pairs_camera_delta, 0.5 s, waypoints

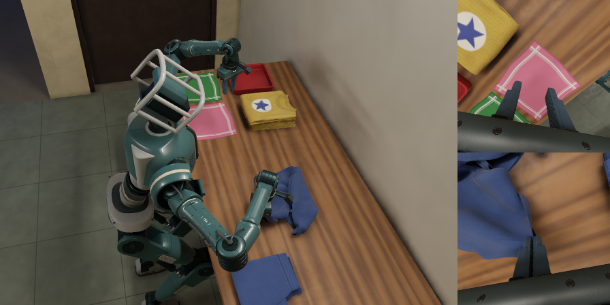R 118 223 1610, -5 63 78, 2 78 -63, 2. L 0 -275 1899, -5 70 71, -71 48 -52, 38. Base. Camera 1384, 5 -70 -71

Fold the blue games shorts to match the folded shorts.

R: position x=+27 y=+57 z=-26 rotation rx=+1.9 ry=-5.9 rz=-5.6 grip=-2 | L: position x=+0 y=+0 z=+0
